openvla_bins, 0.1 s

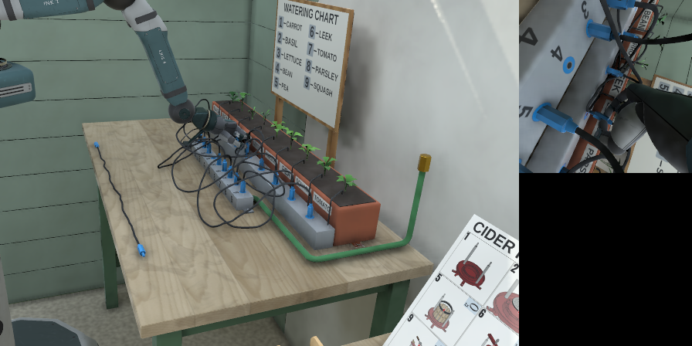R -30 -79 1519, 79 60 -6, 32 -32 89, 2, tips 19 35 106, 18 59 107, 6 45 63. Base. Camera 1427, 6 -92 -39

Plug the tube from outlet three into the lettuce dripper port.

130 128 127 128 129 128 0 128 128 128 128 128 128 128 128 128 128 128 128
